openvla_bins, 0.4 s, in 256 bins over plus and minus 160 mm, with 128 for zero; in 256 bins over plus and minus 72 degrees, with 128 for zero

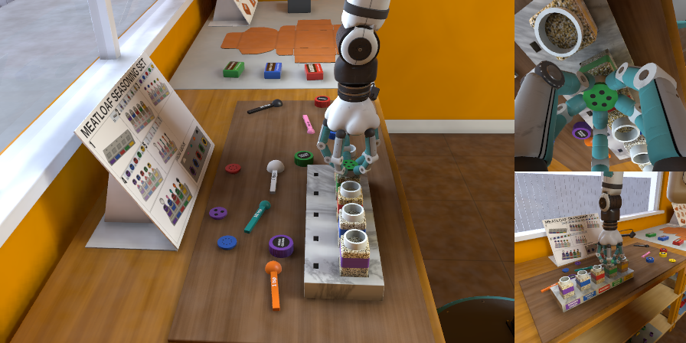R 185 -15 1029, 3 85 53, 3 53 -85, 30, tips 0 -23 144, 22 -7 144, 14 19 143, -14 19 144, -22 -7 144. Base. Camera 660, -4 -85 -53

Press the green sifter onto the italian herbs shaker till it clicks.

126 118 122 128 128 128 26 128 128 128 128 128 128 128 128 128 128 128 128 128 128 128 128 128 128
